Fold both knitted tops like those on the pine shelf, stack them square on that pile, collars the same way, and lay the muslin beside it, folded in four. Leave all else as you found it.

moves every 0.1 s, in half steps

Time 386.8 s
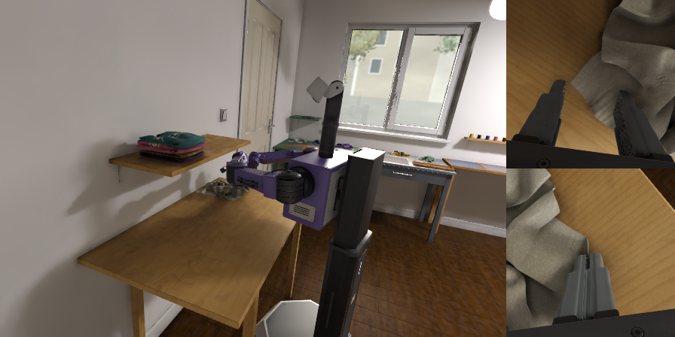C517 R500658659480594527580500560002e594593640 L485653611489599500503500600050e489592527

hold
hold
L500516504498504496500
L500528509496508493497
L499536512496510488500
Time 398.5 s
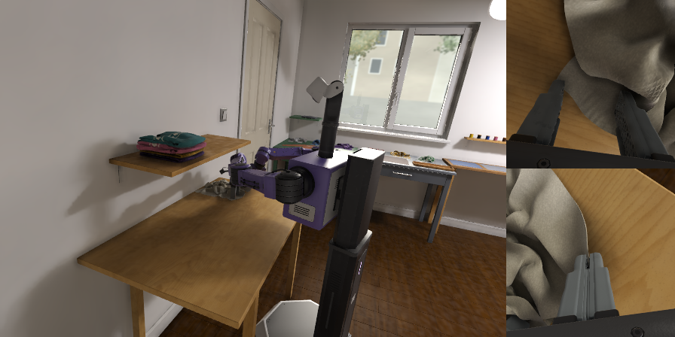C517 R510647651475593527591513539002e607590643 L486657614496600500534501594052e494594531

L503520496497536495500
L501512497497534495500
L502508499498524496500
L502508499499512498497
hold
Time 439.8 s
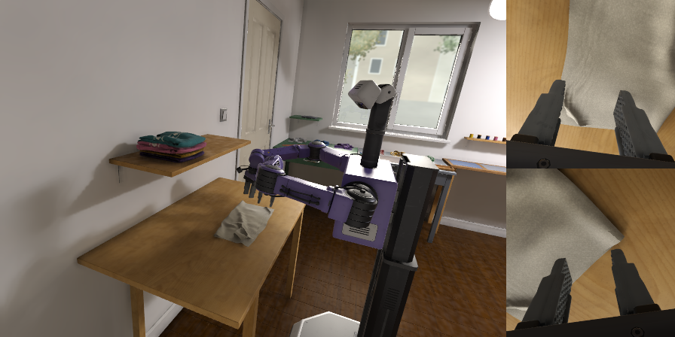C517 R505646595486599495441496581042e594580615 L526641561492599514403489523051e520576469

R487512504499464498500 L514516547505460493500
R487512504499464498500 L515518548505460493500
R486514503498466496500 L515518548504462494500e526514547
R486514503498466496500 L515518548504460496500
R486512503499466498500 L513520549506460495500
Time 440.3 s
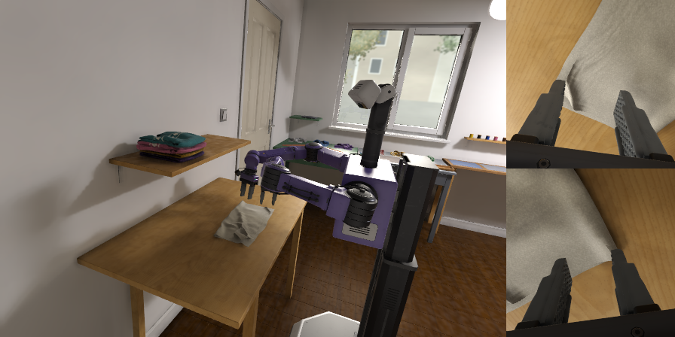C517 R501649596490599490421498561042e590581612 L529645572492599514401493491051e526578480

R486512503499464498500 L513520549506460495500
R486514503499464498500 L512522550505462493500
R486514503499466498500 L512522550505462493500
R487514502497468499500 L508522547505462493500
R491508500499478498500 L507514532504474496500
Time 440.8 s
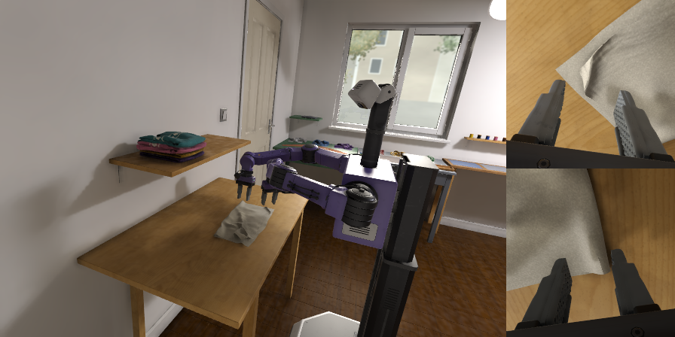C517 R498652597495599487407500537042e584583607 L532650583493599515408500461051e534581491

R496504500500490500500
L501500502
hold
R500500500500500500500
hold
hold
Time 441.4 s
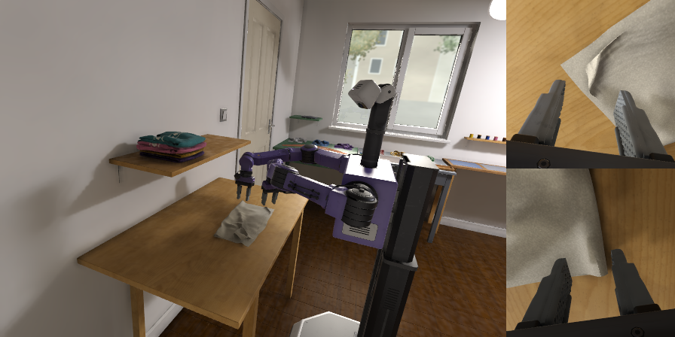C517 R498652597495599487406500535042e583583607 L532650584493598516409500459051e536582493

hold
hold
hold
R502500499
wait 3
L499518498498500501500e502518504
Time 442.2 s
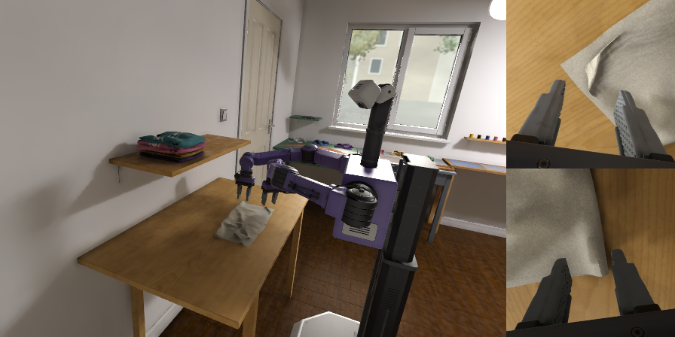C517 R498652596495599487406500535042e583583607 L532650584493598516409500459051e536582493

L496534496
L496542496496500500500
L496536496
L498526496496500500500
L501518497497500499500
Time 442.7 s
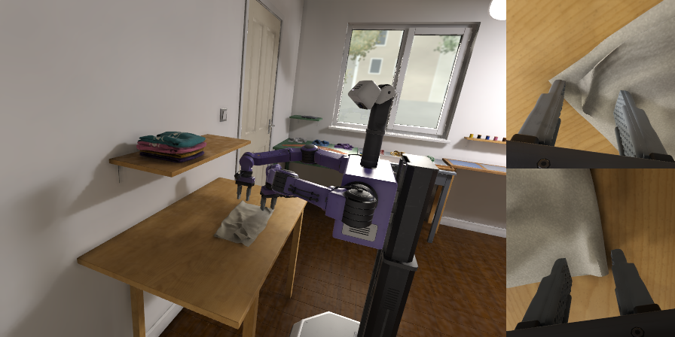C517 R498652596495599487406500535042e583583607 L531658583493599513409499459051e537586494

L501510497497500499500
hold
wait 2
L500504500500500500497
hold
hold
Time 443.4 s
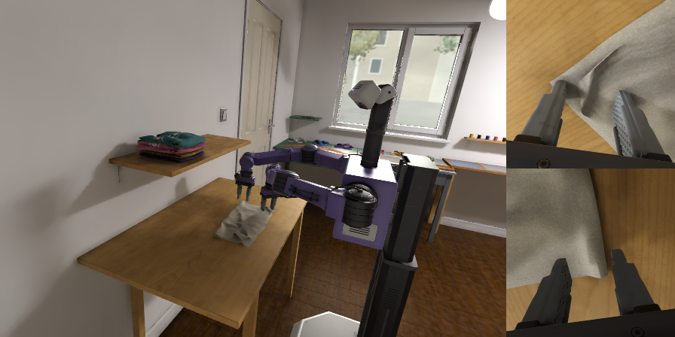C517 R498652596495599487406500535042e583583607 L531658583494599513409500458048e538587494

hold
L499504498498500501496
hold
hold
hold
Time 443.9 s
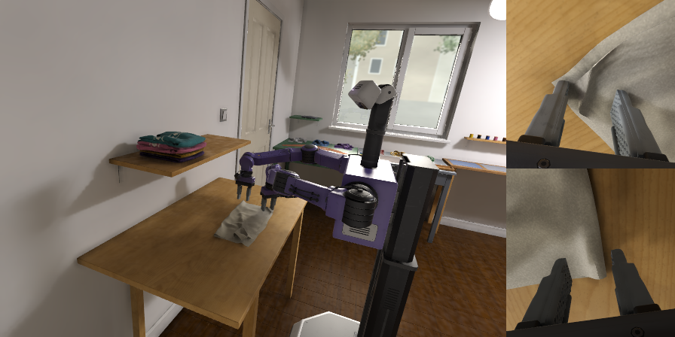C517 R498652596495599487406500535042e583583607 L531658583494599512409499458044e538587494

L498504501501500502496
hold
hold
L497504499500500500500
hold
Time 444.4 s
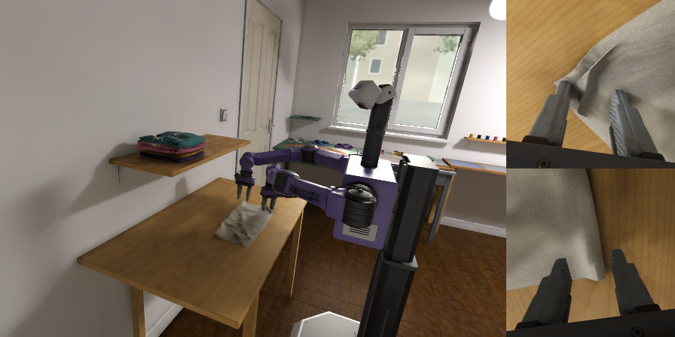C517 R498652596495599487406500535042e583583607 L531658583493599512409499458040e538587494

hold
hold
L498504501500500500496
hold
hold
L500504500501500502497
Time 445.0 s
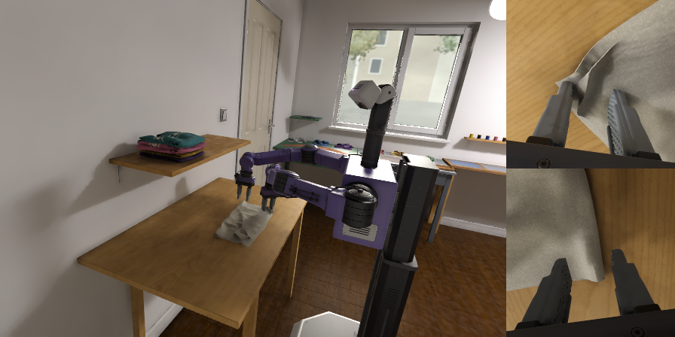C517 R498652596495599487406500535042e583583607 L531658583494599512409499458034e538587494

hold
hold
hold
L499504498500500500497
L499504498500500500508
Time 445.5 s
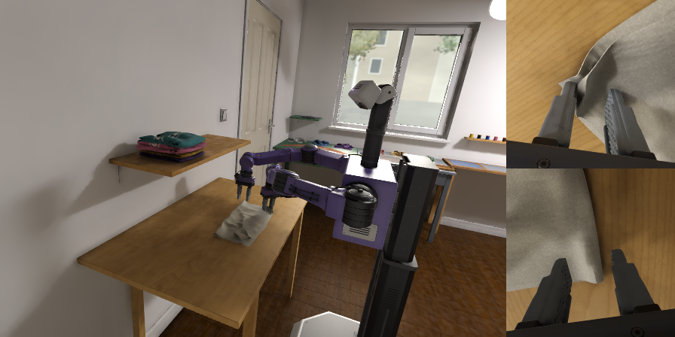C517 R498652596495599487406500535042e583583607 L531658583493599513409499458031e537587494

hold
hold
L500504500500500500497
hold
L500504500500500500497
hold
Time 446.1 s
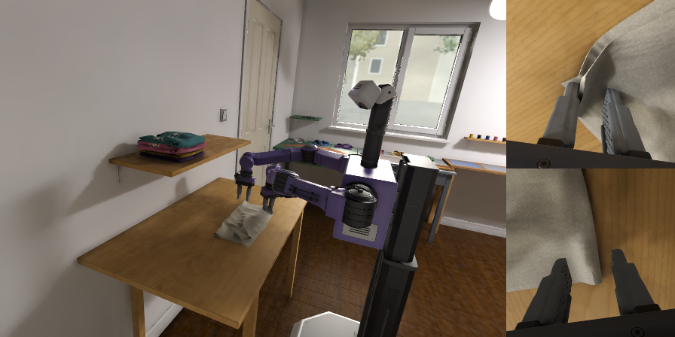C517 R498652596495599487406500535042e583583607 L531658583493599513409499458026e537587494

L498504501498500501497
hold
L498504501500500500497
hold
L499504498500500500497
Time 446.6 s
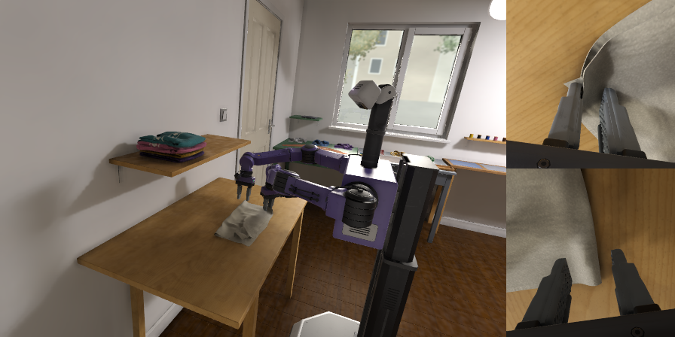C517 R498652596495599487406500535042e583583607 L531658583493599512409499458021e538587494

hold
L499504498500500500497
hold
hold
hold
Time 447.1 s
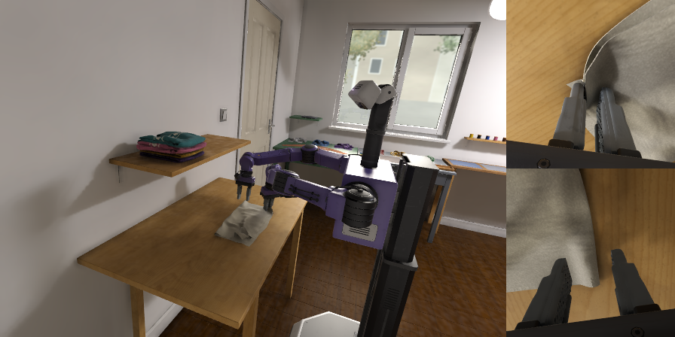C517 R498652596495599487406500535042e583583607 L531658583494599512409499458015e538587494

L500504500500500500497
hold
L500504500500500500497
hold
L498504501500500500495
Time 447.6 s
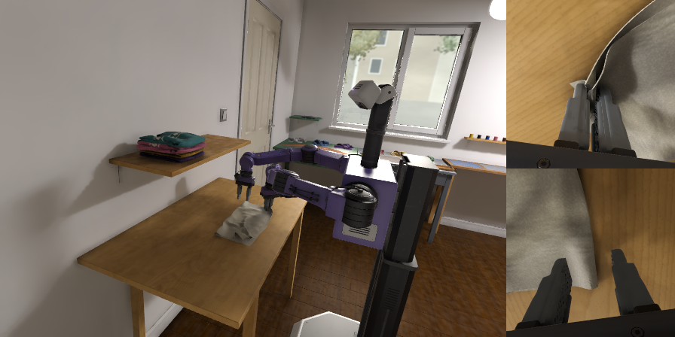C517 R498652596495599487406500535042e583583607 L531658583494599512409499458010e538587494

L500504500500500500495
hold
hold
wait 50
R508506507504500498497
R517512516507500496500
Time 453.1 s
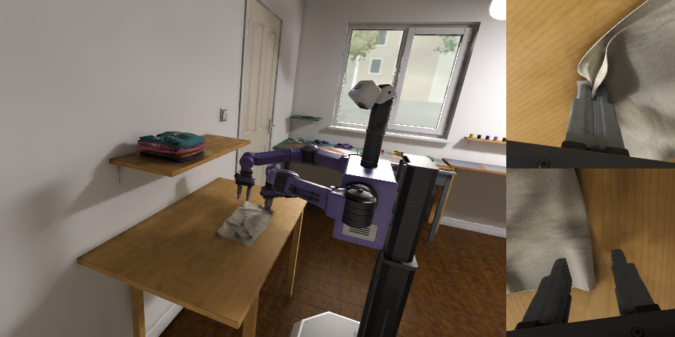C517 R498652597495599488406500535040e584583607 L531658583494599512409499458003e538587494

R519516520510500497496
R514516515510500497500
R508516507
R504518503504500498500
R501520502
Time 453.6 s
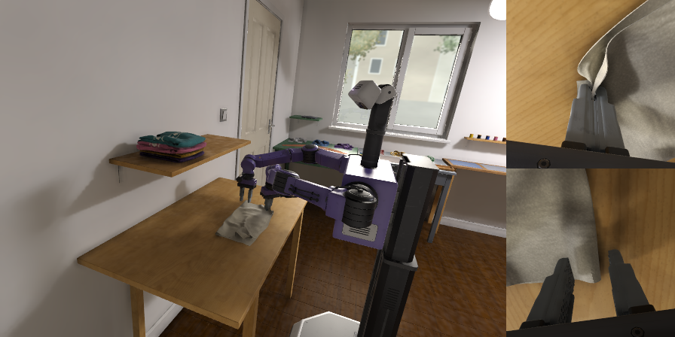C517 R501656599497600493406500535036e585584608 L531658583494599512409499458003e538587494

R501520502
hold
R500506500
hold
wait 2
R500502500500500500497
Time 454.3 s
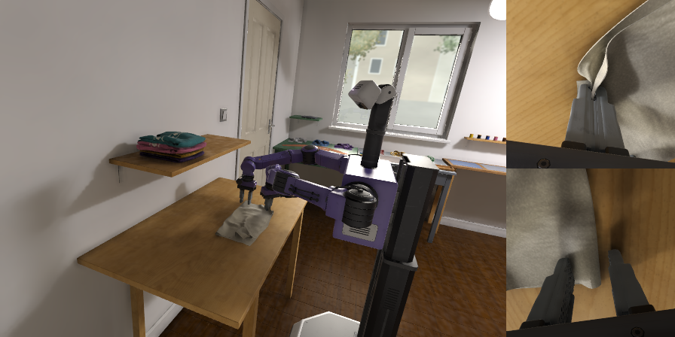C517 R502659599497600494406500535036e585585608 L531658583494599512409499458003e538587494

hold
R500502500500500500496
hold
R500502500500500500497
hold
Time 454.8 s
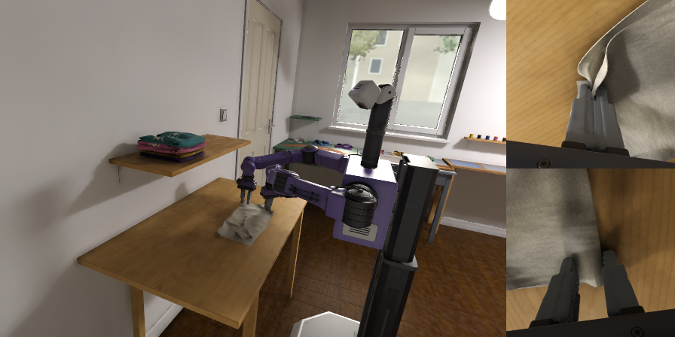C517 R502659599498600494406500535026e585585608 L531658583494599512409499458003e538587494

R500502500500500500496
R502502499
R502502499500500500497
hold
R502502499500500500496
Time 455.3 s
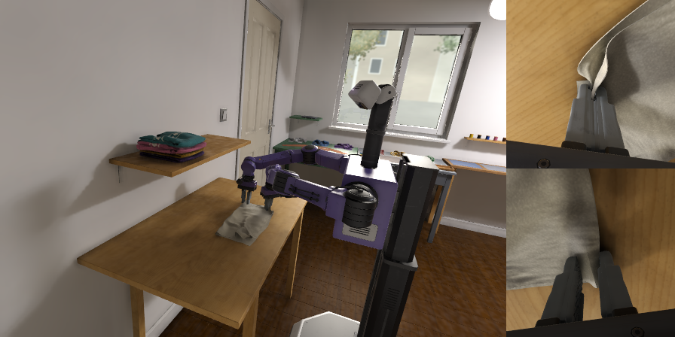C517 R502659599498600494406500535020e585585608 L531658583494599512409499458003e538587494

hold
R504502498498500501496
hold
R504502498500500500493
R504502498500500500493
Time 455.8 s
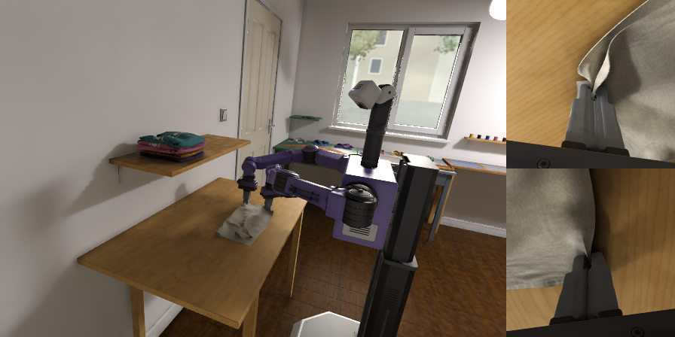C517 R503659599497600493406500535005e586584609 L531658583493599512409499458003e538587494

R503502501 L500504500
hold
hold
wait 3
R502494499500502500500 L503498496500502500500
R505488497500504500500 L504490496500504500500
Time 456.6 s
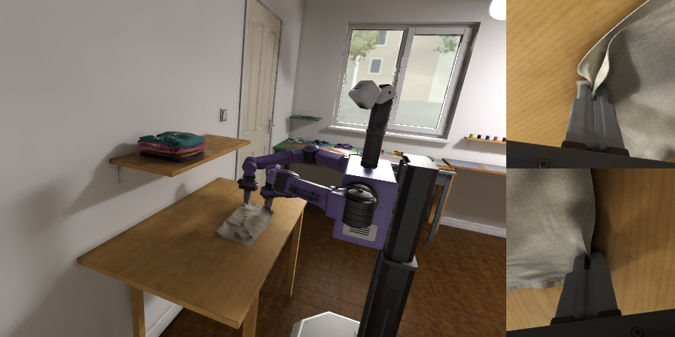C517 R504658599498600493406500535004e586584609 L531658583493599512409499458003e538587494

R508478494500506500500 L506482490500506500500
R511470490500508500495 L510474488500508500500
R512462487501510502500 L511468481500510500500e479482479
R513460487501514502500 L512464479500514500500e476482474
R516454483500518500500 L511458472500518500500
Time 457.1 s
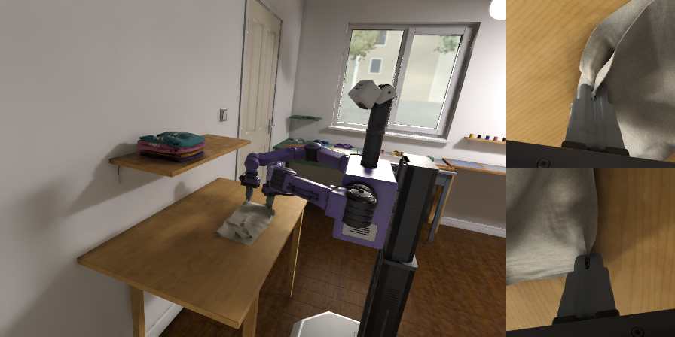C517 R506653597497600494408500540002e589581612 L533653580494599513407499464003e533583490

R516448479500518500500 L510454466499518498500
R519438475500520500500 L511448459499518498500
R520438472500518500500 L512448456499518498500
R513454482 L509462469
R507478492500506500500
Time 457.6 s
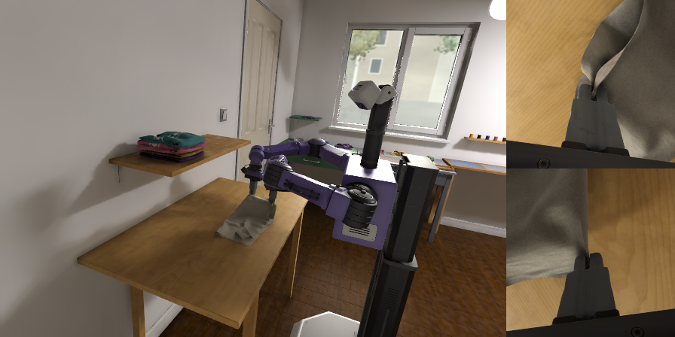C517 R510640591496600494415500553002e594575614 L535642572495599514403499478003e527575482

hold
R498500501 L500502500
hold
hold
R504478494497512504500 L496482484496512502500e493498490
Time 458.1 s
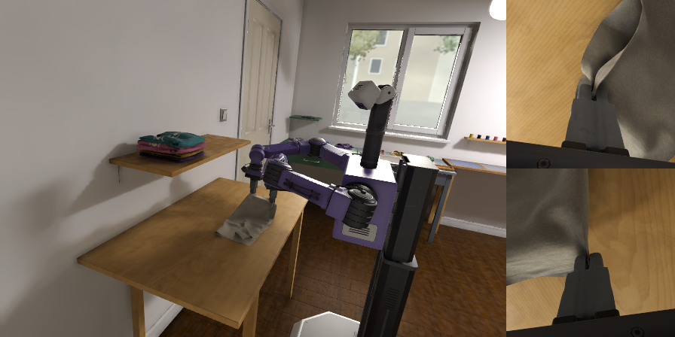C517 R511639591497600494416500554002e594575614 L535641571496599514402499478003e527574481

R505458488495524507500 L495464471494524505500e488488481
R510442484494532510500 L491450460493532508500
R513440480494532510500 L494448456493532508500
R514440479493534508500e530492514 L492446457491532509500
R513438480493534508500e526490512 L490446458491532509500
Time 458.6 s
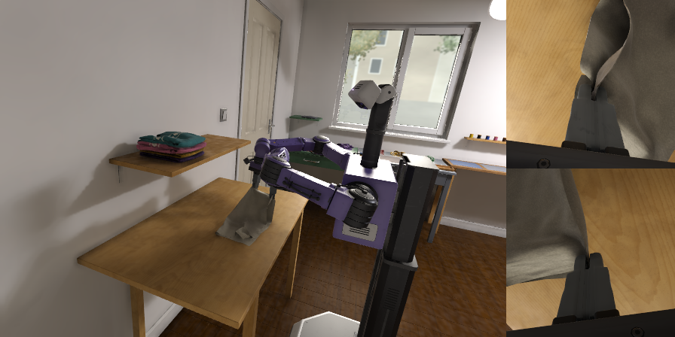C517 R513628587489599491429499571002e600572617 L533631563493599511400493500003e524569475

R514438479493534508500e526492512 L491446460490532507500
R513438478493534508500 L490446458490532507500
R514436475493534508500 L490444458490534507500e494476470
R515436477494534510500 L487442457491534509500e493478468
R517434476496534513500 L486440458492534511500
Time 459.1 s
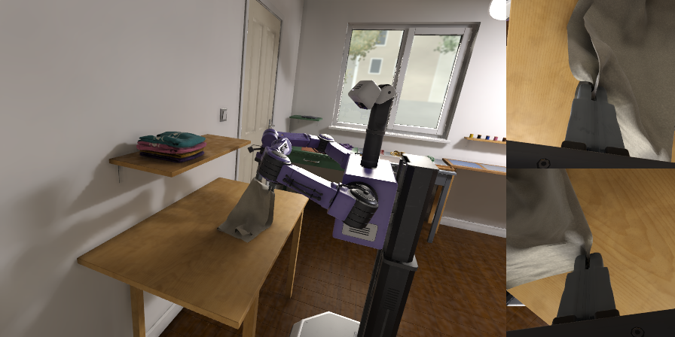C517 R517614582480597489450499587002e605569619 L531618554488599507405487527003e522563467

R518432473496536515500 L483438457494534514500
R519432470497538517500 L485436456496534515500
R520430468497538517500 L484436454496534515500e496476455
R521430465497538517500 L482434455496534515500e496480455
R521428465497536517500 L482434455495536516500e496482457
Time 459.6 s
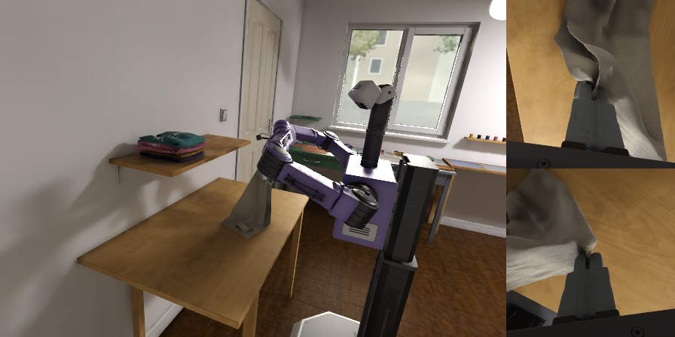C517 R521601576467594494473497596002e610565620 L527605545479597509416478550003e520557457

R521430465497536517500 L483434457495536516500
R522432464497538517500 L485436461495536516500
R521434467497538517500 L487436464495534516500
R522434469497536517500 L487438466496534515500e501488466
R521438471501532515500 L489442470499530516500e499494467
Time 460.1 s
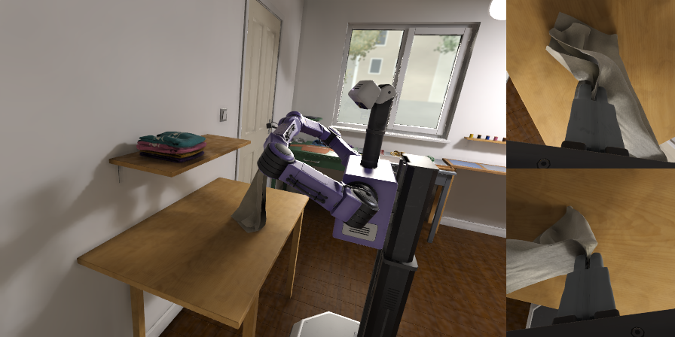C517 R526584567454589503504498600002e612559618 L523588536469594515440469573003e520553448

R521440474503528514500 L491444473501524515500e500494469
R519444475504524513500 L492446475501520515500
R521444474504522513500 L496448478502520513500
R521446476503522514500 L498450479502520513500
R520446477503524514500 L501450479502520513500
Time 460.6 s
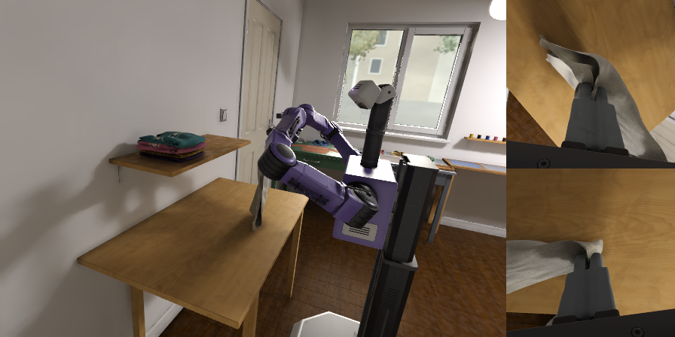C517 R531572560446583514523498597002e611551614 L522576530462590523458461582003e521552441

R521448479504524513500 L501452479502518513500e503496479
R519452479504522513500 L501456484502518513500e501500484
R513468487 L499472489
R505484497503508505500
R502496504501504502500
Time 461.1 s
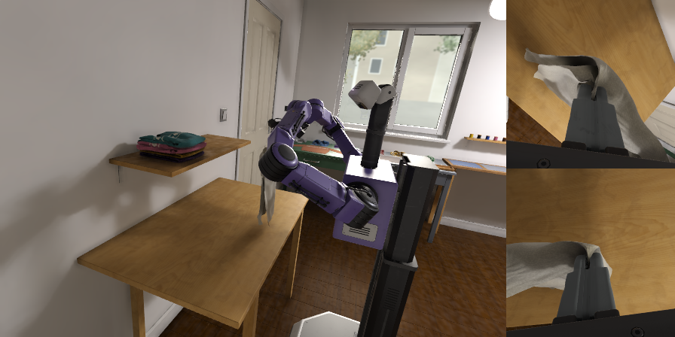C517 R534563556442578523534498594002e611545610 L522567527458586529471457586003e521551437

L498502501
hold
L499502498500500500500
hold
hold
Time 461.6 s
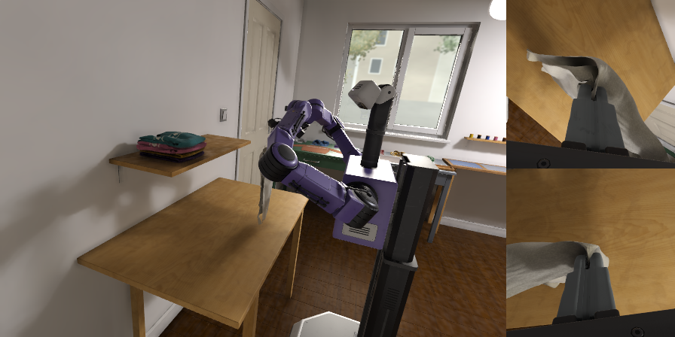C517 R534563556442578523535498594002e611544610 L522567527458586530472457586003e521551437

hold
hold
hold
hold
hold
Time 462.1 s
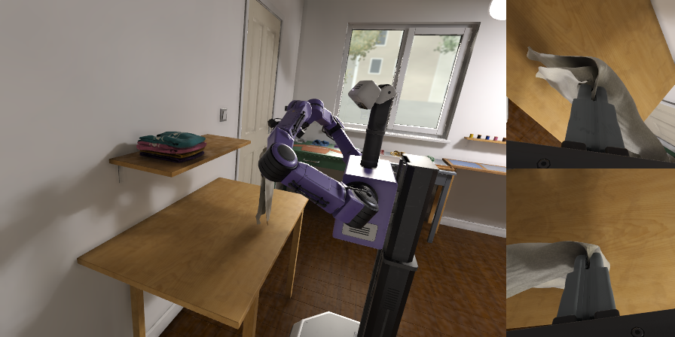C517 R534563556442578523535498594002e611544610 L522567527458586530472457586003e521552437

hold
hold
hold
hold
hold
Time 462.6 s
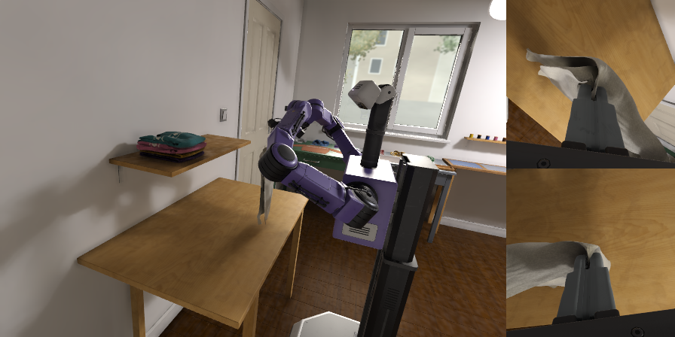C517 R534563556442578523535498594002e611544610 L522567527458586530472457586003e521552437

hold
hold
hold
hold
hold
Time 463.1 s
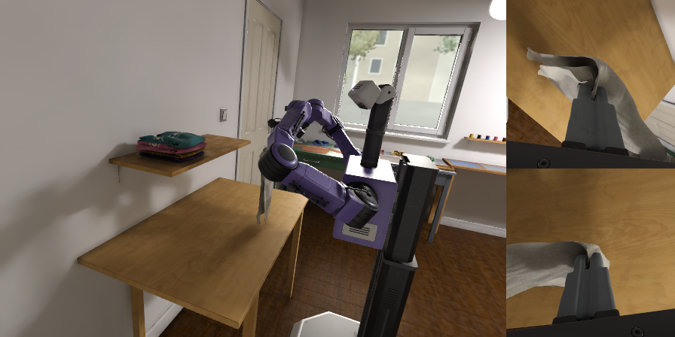C517 R534563556442578523535498594002e611544610 L522567527458586530472457586003e521552437

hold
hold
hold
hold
R501496502 L499500498
R501490502e497490499 L499492498e501490502
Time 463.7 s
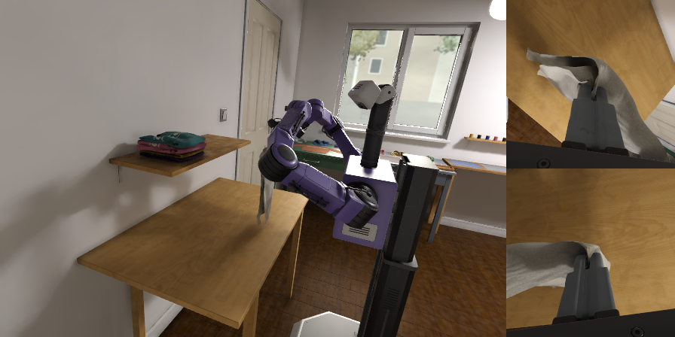C517 R534563556442578523535498594002e611544610 L522567527458586530472457586003e521552437

R501478502e498480501 L499480498e501478502
R499466503e500466500 L499468498e501464502
R501454502e502454499 L499458498e503454501
R501442502e503446496 L499446498e503446501
R501438502e501444497 L499442498e504442503
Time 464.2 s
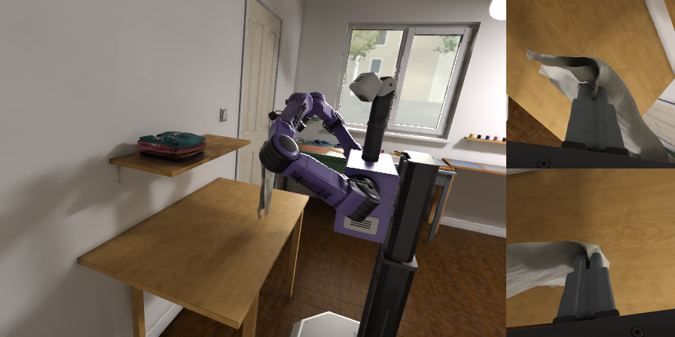C517 R534555556442578523535498594002e611537610 L522559527458586530472457586003e521544437

R499440503e501444497 L499442498e504442503
R500444504e502448499 L497448499e501446502
R500448504e502448499 L497452499e501448502
R502448504e502450499 L498452501e501448502
R501452502e500450500 L500454500e501450502
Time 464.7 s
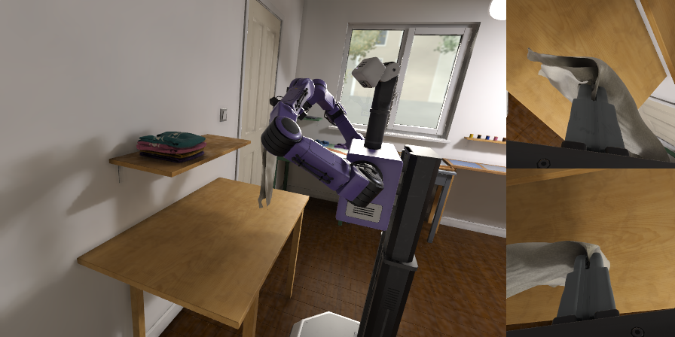C517 R534542556442578523535498594002e611525610 L522546527459586530472457586003e521531437

R501450502e500450500 L499454498e501450502
R501450502e500450500 L499454498e500450500
R501450502e502448499 L499452498e500448500
R499450503e502448499 L499452498e501448502
R499448503e502448499 L499452498e501448502
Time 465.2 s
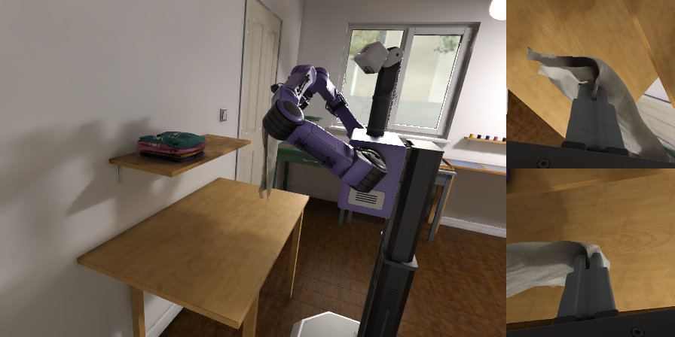C517 R534531556442578523535498594002e611513610 L522535527459586530472457586003e521520437

R501448502e500450500 L499452498e501450502
R501450502e500450500 L499454498e501450502
R501452502e500450500 L499454498e501450502
R499452503e500450500 L499456498e501450502
R500458504e501452502 L497460499e498454501
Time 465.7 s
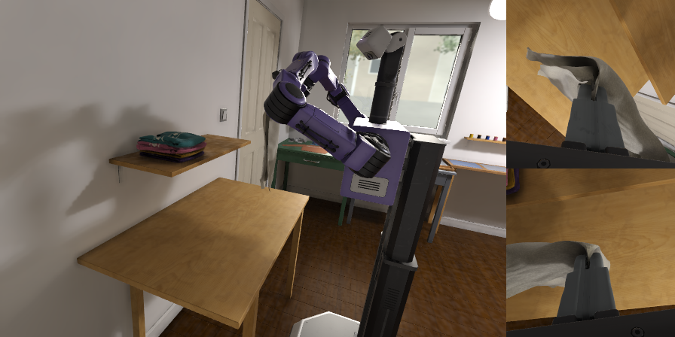C517 R534520556442578523535498594002e611502610 L522524527459586530472457586003e521509437

R502468504e499462503 L497472499e496464502
R502482504e501476502 L497486499
hold
R499498503 L499500498
hold
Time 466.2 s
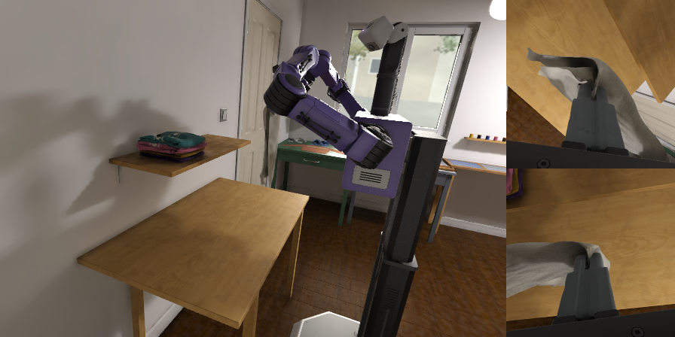C517 R534516556442578523535498594002e611497610 L522520527458586530472457586003e521504437

hold
hold
hold
hold
hold
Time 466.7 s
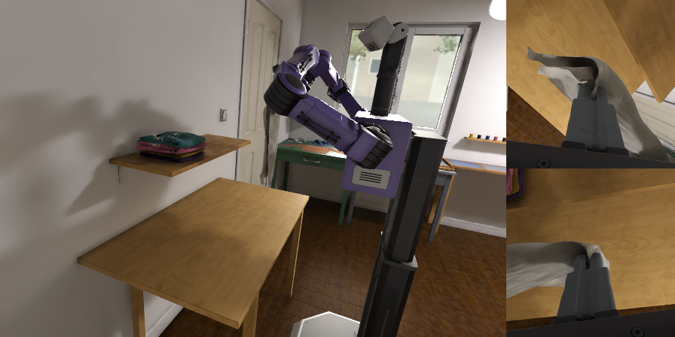C517 R534516556442578523535498594002e611497610 L522520527458586530472457586003e521504437

hold
hold
hold
hold
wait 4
L498498501507488496500
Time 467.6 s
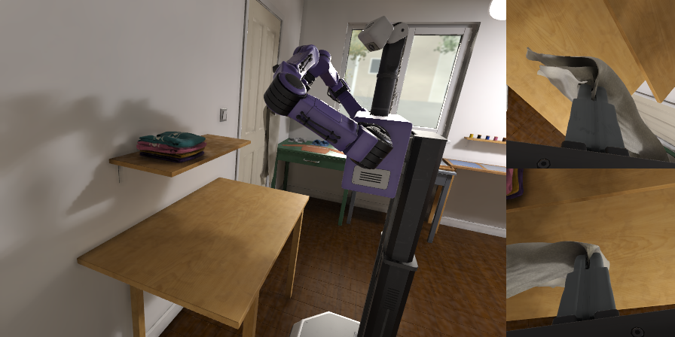C517 R534516556442578523535498594002e611497610 L522520527458586530472457586003e521504437

L496494502518478491500
L496492500523472488500
L496490500526470489500
L496490500526470489500
L496490502526470489500e499504485
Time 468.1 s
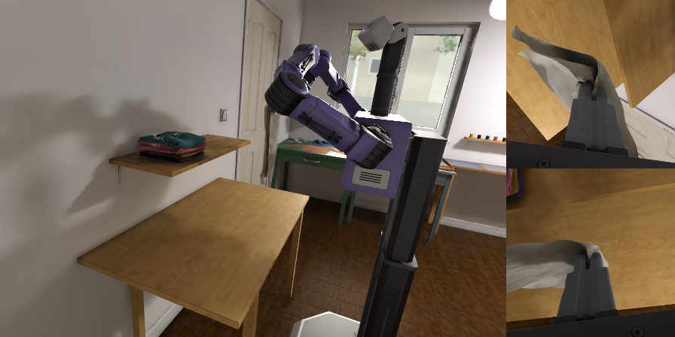C517 R534516556442578523535498594002e611497610 L521518528458583537452445568002e521504434

L496490502527470487500
L497490504527472487500
L496488502526472489500
L496488502526472489500
L498488501526472489500
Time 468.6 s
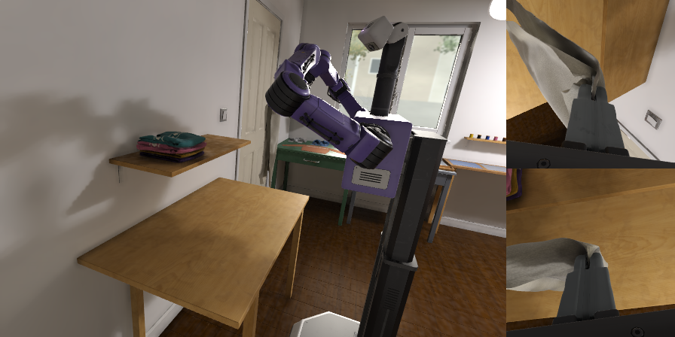C517 R534515556442578524536498593002e611497610 L521515528457578544434439543002e522504430

L498490501526472489500
L496490502526472489500e501502488
L496488502526472489500e502502490
L497488504526472489500e502500490
L498488501524474490500
